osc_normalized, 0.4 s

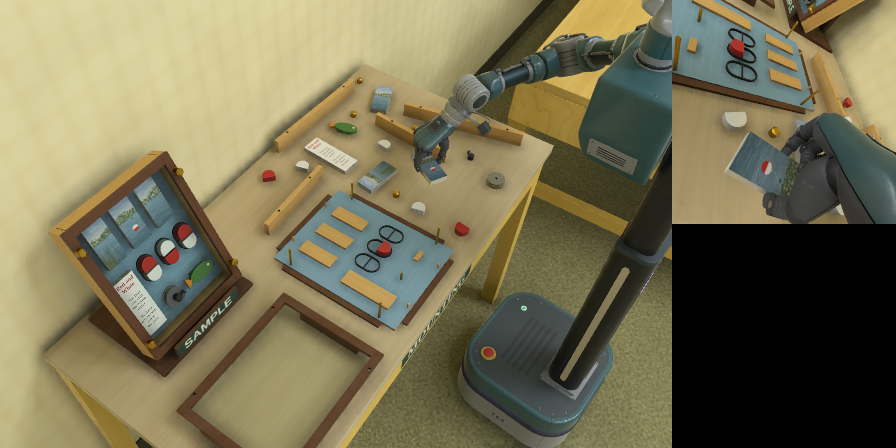R 452 102 77, 1 0 -100, 42 91 0, 29, tips 15 16 124, 16 75 125, 6 43 67, -9 40 59, -21 40 54. Base. Camera -159 1197 1326, 41 -48 -77, -76 -65 0

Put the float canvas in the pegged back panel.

[-0.001, -0.002, 0.206, 0.000, 0.000, 0.000, 0.71, 0.000, 0.000, 0.000, 0.000, 0.000, 0.000, 0.000, 0.000, -0.015, -0.003, 0.006, -0.008, -0.002, 0.004, -0.007, 0.000, 0.000, 0.000]
